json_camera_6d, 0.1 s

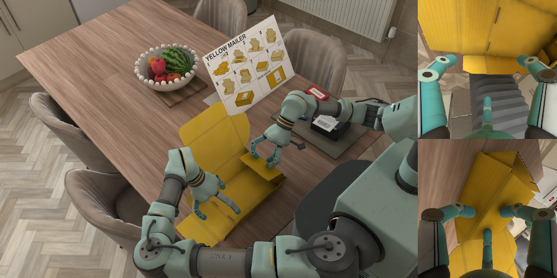R 197 84 1290, -40 85 33, -63 0 -78, 47, tips 0 -31 133, 27 16 133, -27 16 133. L 37 208 1142, 48 60 64, 10 -76 65, 118, tips 0 66 146, 58 -33 147, -59 -34 147. Base. Camera 1127, -9 -65 -75
{"right": {"position": [0.197, 0.084, 1.290], "rotation": [0.663, 0.524, -0.534, -0.630, 0.005, -0.777], "gripper": 0.047, "thumb": [0.000, -0.031, 0.133], "index": [0.027, 0.016, 0.133], "middle": [-0.027, 0.016, 0.133]}, "left": {"position": [0.037, 0.208, 1.142], "rotation": [-0.872, 0.249, 0.422, 0.097, -0.756, 0.647], "gripper": 0.118, "thumb": [0.000, 0.066, 0.146], "index": [0.058, -0.033, 0.147], "middle": [-0.059, -0.034, 0.147]}, "base": [0.000, 0.000, 0.000]}

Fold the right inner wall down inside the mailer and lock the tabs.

{"right": {"position": [0.198, 0.088, 1.293], "rotation": [0.663, 0.522, -0.537, -0.632, 0.006, -0.775], "gripper": 0.050, "thumb": [0.000, -0.032, 0.133], "index": [0.031, 0.014, 0.135], "middle": [-0.029, 0.015, 0.133]}, "left": {"position": [0.064, 0.208, 1.159], "rotation": [-0.865, 0.166, 0.473, 0.200, -0.751, 0.630], "gripper": 0.115, "thumb": [0.000, 0.068, 0.146], "index": [0.056, -0.032, 0.147], "middle": [-0.056, -0.032, 0.147]}, "base": [0.000, 0.000, 0.000]}
